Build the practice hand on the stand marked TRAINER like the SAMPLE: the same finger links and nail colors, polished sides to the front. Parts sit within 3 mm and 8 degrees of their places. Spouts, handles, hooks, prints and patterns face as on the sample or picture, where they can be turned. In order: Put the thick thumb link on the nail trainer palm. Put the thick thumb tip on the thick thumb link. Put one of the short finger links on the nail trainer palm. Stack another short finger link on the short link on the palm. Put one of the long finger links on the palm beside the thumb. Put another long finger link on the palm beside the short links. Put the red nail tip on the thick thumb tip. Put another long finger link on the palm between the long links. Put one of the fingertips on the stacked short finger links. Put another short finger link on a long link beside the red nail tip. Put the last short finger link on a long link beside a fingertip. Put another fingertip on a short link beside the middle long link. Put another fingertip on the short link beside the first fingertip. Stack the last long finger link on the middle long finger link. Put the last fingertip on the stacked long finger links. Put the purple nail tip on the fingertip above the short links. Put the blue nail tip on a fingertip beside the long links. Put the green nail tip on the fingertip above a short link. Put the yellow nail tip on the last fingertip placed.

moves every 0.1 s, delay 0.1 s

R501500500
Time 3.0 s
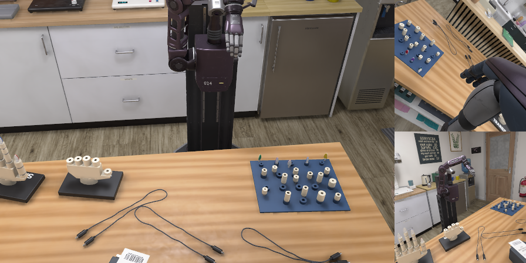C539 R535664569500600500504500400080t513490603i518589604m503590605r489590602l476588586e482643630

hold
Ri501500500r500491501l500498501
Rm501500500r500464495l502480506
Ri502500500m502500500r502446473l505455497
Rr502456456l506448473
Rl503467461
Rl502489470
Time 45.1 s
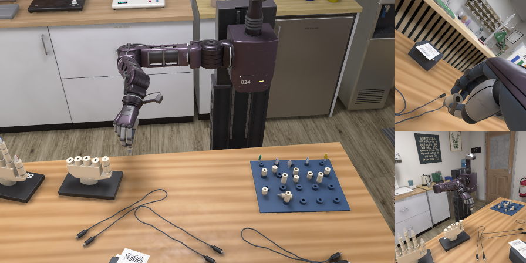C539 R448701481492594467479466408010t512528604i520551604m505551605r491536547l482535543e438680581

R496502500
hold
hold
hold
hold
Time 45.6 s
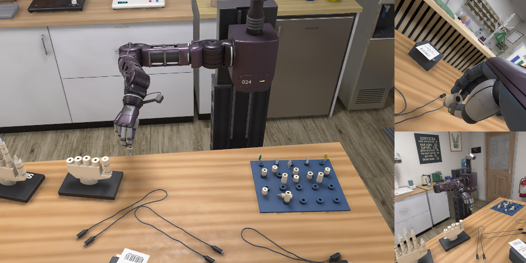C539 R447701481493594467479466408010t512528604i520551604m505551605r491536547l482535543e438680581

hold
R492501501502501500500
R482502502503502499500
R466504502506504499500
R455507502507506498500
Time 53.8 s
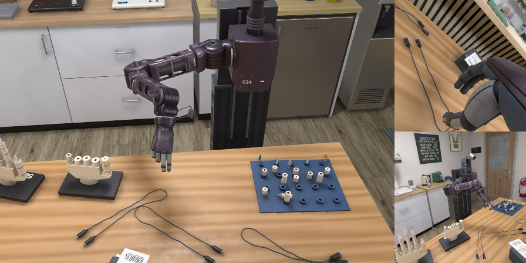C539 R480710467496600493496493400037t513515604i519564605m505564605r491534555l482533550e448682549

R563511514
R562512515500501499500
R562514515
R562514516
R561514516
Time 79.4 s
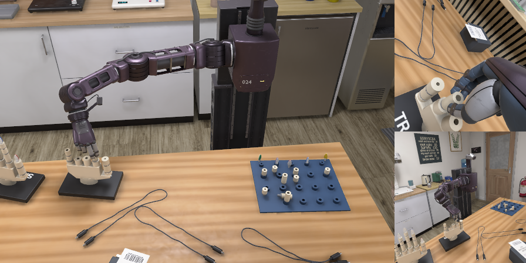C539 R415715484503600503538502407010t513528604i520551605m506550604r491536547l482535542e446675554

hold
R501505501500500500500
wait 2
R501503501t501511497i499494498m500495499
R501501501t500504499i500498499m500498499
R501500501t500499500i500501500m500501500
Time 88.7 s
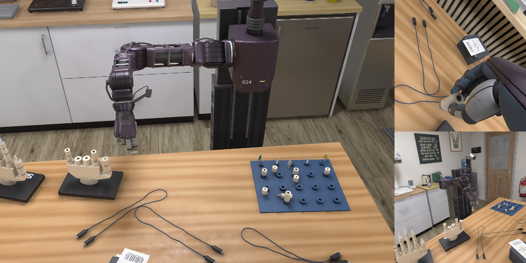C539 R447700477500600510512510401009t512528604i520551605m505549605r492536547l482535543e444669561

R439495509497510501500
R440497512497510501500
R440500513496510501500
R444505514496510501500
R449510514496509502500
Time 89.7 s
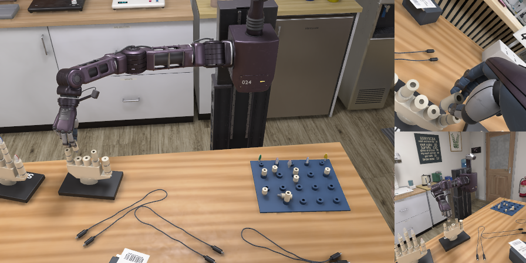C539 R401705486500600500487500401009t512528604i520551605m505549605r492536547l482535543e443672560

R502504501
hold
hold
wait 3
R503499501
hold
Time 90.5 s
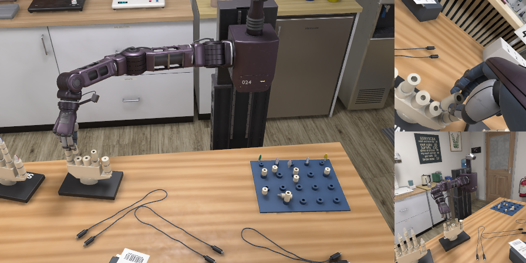C539 R400708486500600500486500401009t512528604i520551605m505549605r492536547l482535543e443673560

hold
R502499500
hold
hold
R502503502499500501500
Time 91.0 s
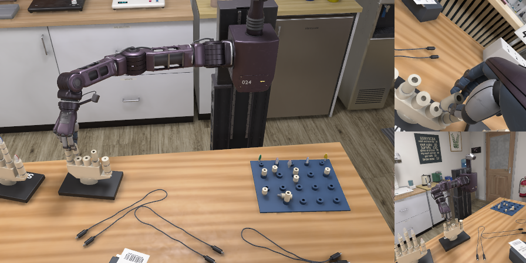C539 R401708486500600500486500401009t512528604i520551605m505549605r492536547l482535543e443673560

R503506503497500502500
R503508503
R502507503497500501500
R502506501
R502505501i498491496m501495498
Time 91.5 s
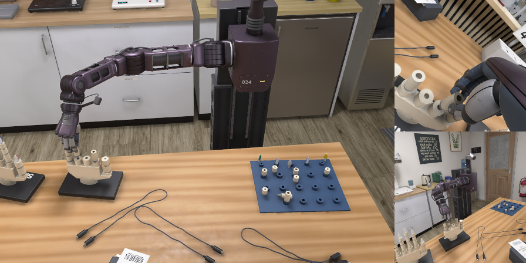C539 R401711486498600496486496401009t512528604i520551605m505549605r492536547l482535543e441675564

R502505501
R502504501
R501504501
hold
hold
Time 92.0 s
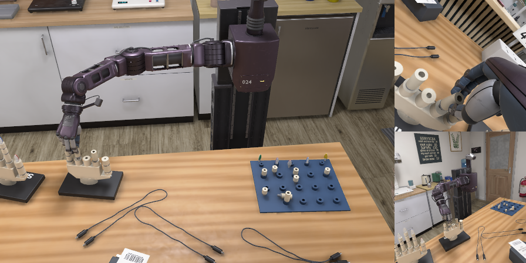C539 R401712486498600495486495401009t511528604i520550604m506550605r492536547l482535543e441676565

R501503500
hold
R501501500
R501498501
R501497500501500501500
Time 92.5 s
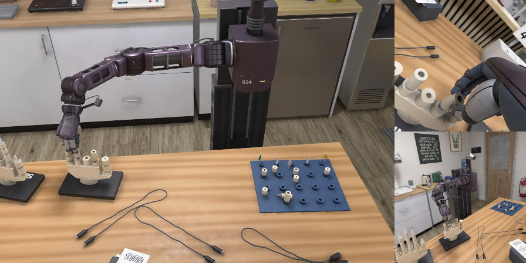C539 R401712486498600496486496401009t511528604i519550604m506550605r492536547l482535543e441676565

R502497500501500503500
R503498500501500504500
R503498500501500505500
R502500501501500504500
R502502500t504513496i499492498m499494498
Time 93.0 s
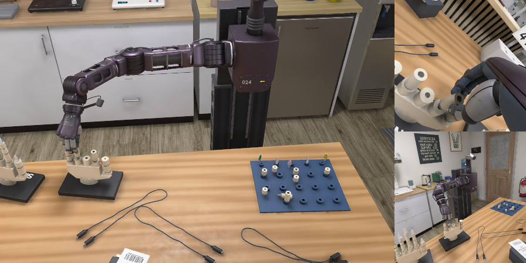C539 R401711486493600497487497401009t511528604i519550604m506550605r492536547l482535543e441676566

R501504501
R502505500
R502504501
hold
hold
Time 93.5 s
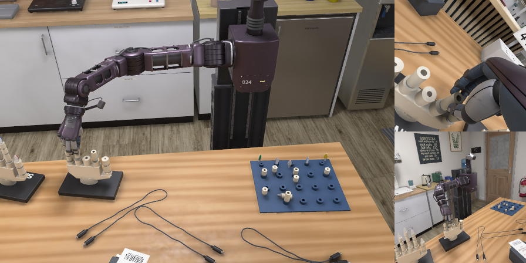C539 R401713486492600498487497401009t512528604i520550605m505549605r492536547l482535543e441677567

hold
R500504501500500499500
R499507501500501498500
R499508501500501497500
R500508500
hold
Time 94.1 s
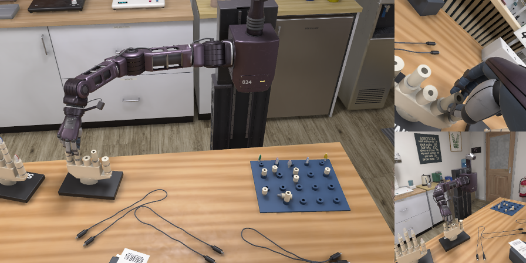C539 R401714486494600497486496401009t512528604i520550605m505549605r492536547l482535543e441677566

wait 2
R500503501t501507498i499496499m500498499
R500501501t500501500i500500501m500500501
R500500500t500498500i500502500m500502500
R501499500t500496500i500504500m500504500
R501495500t500489500i500511499m500512499r500500501l500500501
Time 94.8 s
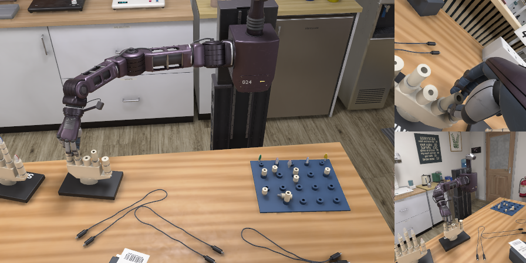C539 R401715486495600497486497401011t512527604i520551606m505550605r492536547l482535543e441677566

R501489501t501487500i500513499m500513500r500497503l500498504
R502483501t501492500i500508500m500509500r500499505l500499503e501491496
R502481501r500499503l501498503
R502483500r500500502l501500504
R502488501t500501500r500500502
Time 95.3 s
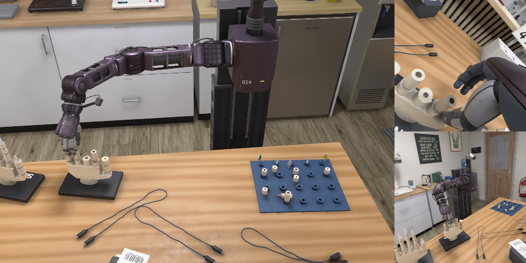C539 R401710486495600497486497401036t513515604i520564605m505563605r492534551l482533546e441675565

R502493500
Rr500500502
Rl500500501
Rr500500502
hold
Rt500499500i500501500m500499500
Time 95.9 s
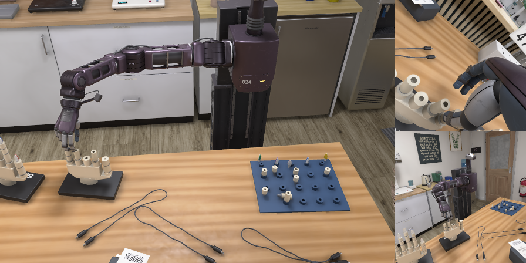C539 R401707486495600498486497401035t513516604i520563605m505563605r492534555l482533550e441673565

Rt499494501i498508501m500492497
Rt500484501i496517501m499479483
Rt500478500i496522499m500475466
Rt500480498i495518497m501482466
Ri496509498m501494479
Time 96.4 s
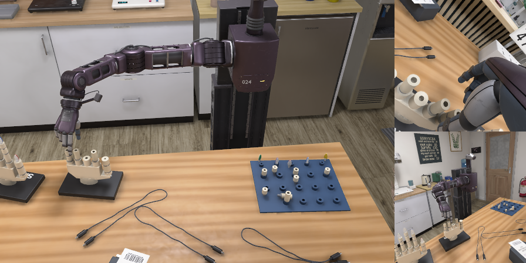C539 R401707486495600498486497401050t513498605i516583606m504539580r492534555l482533550e441673565

Ri497503499m500500489
hold
hold
R511499502t500516501i499489501
R523498502499500500500i500488501
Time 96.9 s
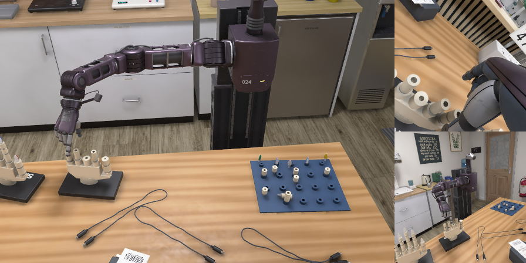C539 R401707486495600498486497401059t512490603i513588604m505537563r492534555l482533550e441673565

R539498500496499500500t500514501i500487501
R550498496492498500500t500511500i500488500
R558500491488497501500t500513500i500488500
R562500486484497501500t500512500i500489500
R564502482482496501500t500509500i500489500
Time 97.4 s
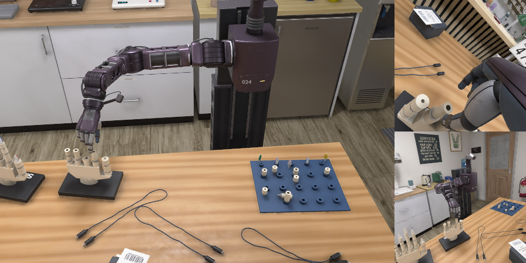C539 R420706484494599487488486402025t512514605i513567605m505537563r492534555l482533550e439680575

R564502480482496500500t500501500i500495500
R565504480485496500500t500503500i500495500
R565505482488497500500t500503499i500495499m500500499
R566506486t501509498i501490498m500500498r500500498l500500499
R566507490499500499500t500503499i500497499m501500500r499500500l500499500
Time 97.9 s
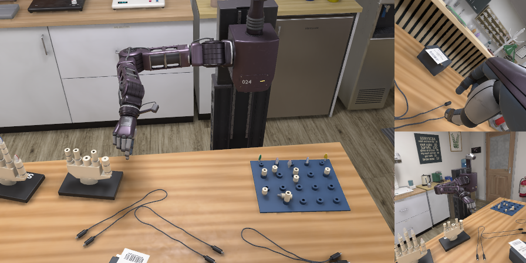C539 R449708474494593463493463407013t512521604i513557605m505537562r492534555l482533550e438682578

R566508495504502498500t500499500i500502500m500500501
R566508500507503498500i499504501m500500501r500500501e510480465
R566509505509504498500t500498501e512476463
R565509508510504498500
R564511511510504498500
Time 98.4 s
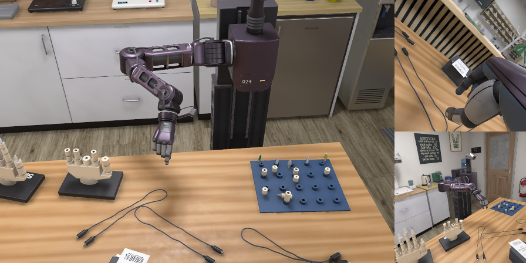C539 R480712474495595471489470405013t513521604i513557605m505537563r492534555l482532550e442675564

R564511512510503498500
R563512514509503498500e529479456
R562513516509503498500e534480456
R562513518508503498500e540480456
R563514519507502498500e547478457
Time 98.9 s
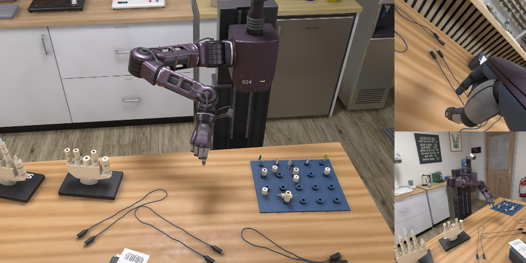C539 R509718480496599486483485403013t513522605i513557605m505537563r492534555l482532550e454665543

R563514519505502498500e554471460
R562514520505502499500e563467464
R561514521504502499500e571466469
R560514521504502499500e575471475
R561515521503502499500e578477481
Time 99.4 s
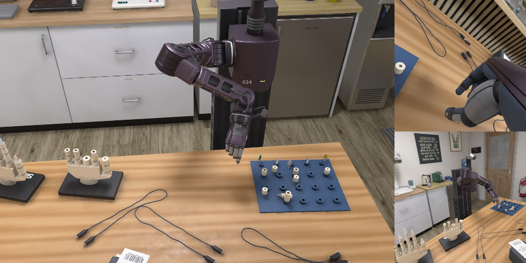C539 R538725490498600494480493402013t513522605i513557605m505537563r492534555l482532550e480652525

R561515521503502499500e576487486
R561515522503501499500e570499489
R560515523503501499500e564509491
R557516522502501499500e561511496
R554515521502501499500e557513500
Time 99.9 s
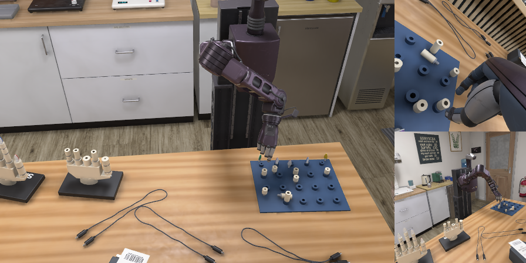C539 R565732499499600499477498403013t513522605i513557605m505537563r492534555l482532550e515647518

R547513518501501499500e543521498
R538511515e527529494
R525511510
R514510506500500499500
R507507503
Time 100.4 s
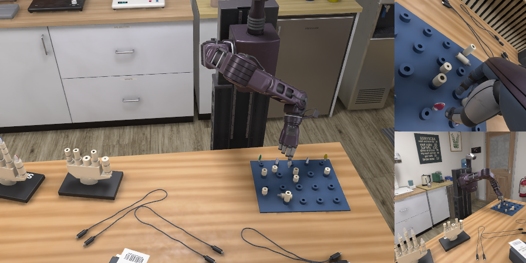C539 R583738506499600500475500403013t513522605i513557605m505537563r492534555l482532550e534657516

hold
hold
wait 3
R499500501
R498500501
hold
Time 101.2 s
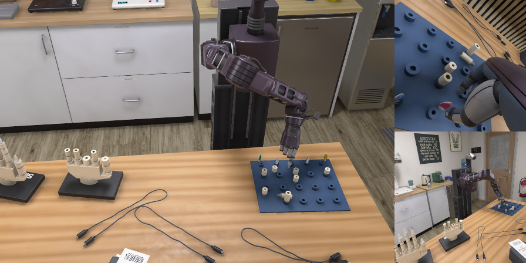C539 R584739507500600500475500403013t513522605i513557605m505537563r492534555l482532550e535659516

hold
hold
R500507500t500506500i500495500
R500515499
R500519500t500506500i500495500
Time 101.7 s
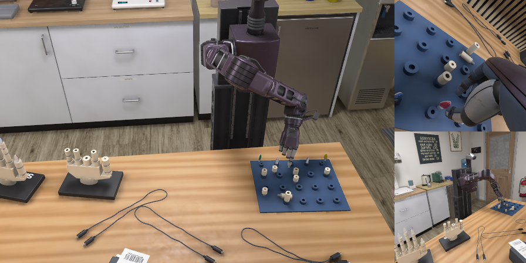C539 R584741507500600500475500403009t513524605i513555605m505537562r492534555l482532550e535659516

R500516500t500505500i501495500
R500509501t500505500i501495500
Rt500505500i501495500
Rt500505500i500495500
Rt500505500i500495500
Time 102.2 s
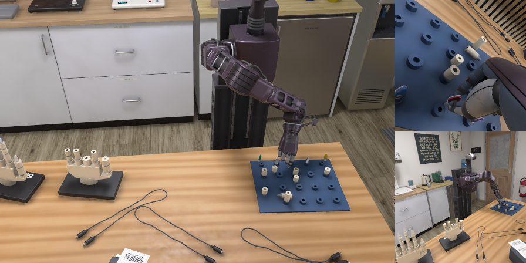C539 R584746506500600500475500403000t513532605i514547606m505537562r492534555l482532550e536663515

R501500501t500502499
Rt500506498i501494498m500500499r500500499l500501499
Ri501493497m500500497r500500497l501500498
R500499501t501510497i501492497
R500493501m500500497l501500498
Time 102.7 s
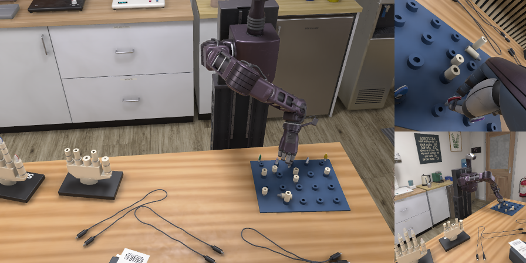C539 R584746506500600500475500403000t512533605i514545606m505537561r492534553l482533549e536664515

R499485500t501509498m500500497r500500498l500500498
R494481498r500500498
R487480496
R475479491m500500498r500501499l500501499e478469505
R464477488501499500500e470461509
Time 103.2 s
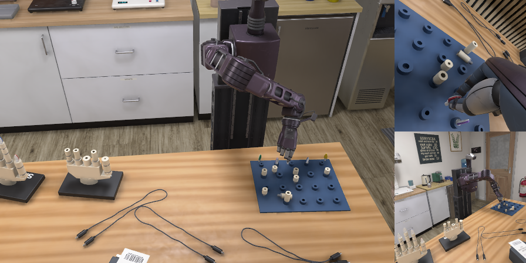C539 R581739505500600500475500403000t512534605i514546606m505537557r492534551l482533547e532659515

R453477487e458463509
R447479488e447475507
R442485489500499500500e442484507
R441491490e441489510
R441498493499499501500
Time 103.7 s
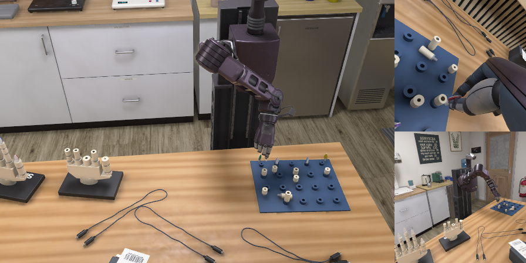C539 R558730499501600500477501403000t512534605i514546606m505537556r492534550l482534546e512645519

R441502495499500501500
R440507497
R440509498
R444510499e434527522
R449509499e436532526
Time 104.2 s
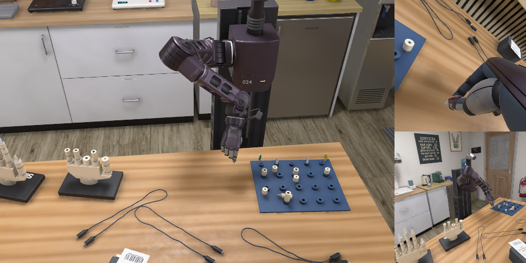C539 R529733497500600500477500403000t512534605i514546606m505537556r492534550l482534546e484647525

R456506498e445531528
R464503497e457524528
R475500497e470518522
R483499498e479513517
R490499499e489507510
